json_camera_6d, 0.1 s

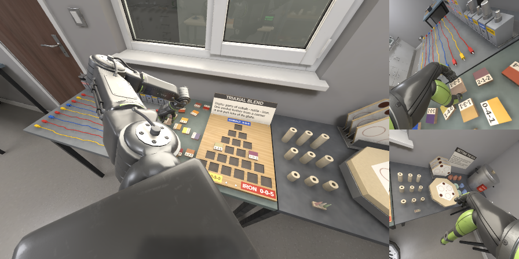R 446 87 81, 0 66 75, 89 -35 31, 96, tips 15 -12 123, 21 106 124, 4 106 125, -13 107 122, -28 104 102. L -154 -54 781, -2 65 76, 97 20 -15, 37, tips 15 -20 124, 23 -72 125, 6 -72 125, -10 -40 61, -21 -40 54. Base. Head 63 49. Camera 596, 0 -66 -75
{"right": {"position": [0.446, 0.087, 0.081], "rotation": [-0.461, -0.667, 0.585, 0.887, -0.345, 0.306], "gripper": 0.096, "thumb": [0.015, -0.012, 0.123], "index": [0.021, 0.106, 0.124], "middle": [0.004, 0.106, 0.125], "ring": [-0.013, 0.107, 0.122], "little": [-0.028, 0.104, 0.102]}, "left": {"position": [-0.154, -0.054, 0.781], "rotation": [0.252, -0.729, 0.636, 0.968, 0.201, -0.153], "gripper": 0.037, "thumb": [0.015, -0.020, 0.124], "index": [0.023, -0.072, 0.125], "middle": [0.006, -0.072, 0.125], "ring": [-0.010, -0.040, 0.061], "little": [-0.021, -0.040, 0.054]}, "base": [0.000, 0.000, 0.000], "head": [1.091, 0.850]}

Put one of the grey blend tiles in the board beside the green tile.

{"right": {"position": [0.446, 0.087, 0.081], "rotation": [-0.462, -0.667, 0.585, 0.887, -0.345, 0.307], "gripper": 0.096, "thumb": [0.015, -0.012, 0.123], "index": [0.021, 0.106, 0.124], "middle": [0.004, 0.106, 0.125], "ring": [-0.013, 0.107, 0.122], "little": [-0.028, 0.104, 0.102]}, "left": {"position": [-0.118, -0.050, 0.754], "rotation": [0.088, -0.750, 0.656, 0.996, 0.077, -0.046], "gripper": 0.022, "thumb": [0.016, -0.037, 0.120], "index": [0.022, -0.063, 0.123], "middle": [0.006, -0.064, 0.122], "ring": [-0.010, -0.040, 0.058], "little": [-0.021, -0.040, 0.052]}, "base": [0.000, 0.000, 0.000], "head": [1.088, 0.850]}
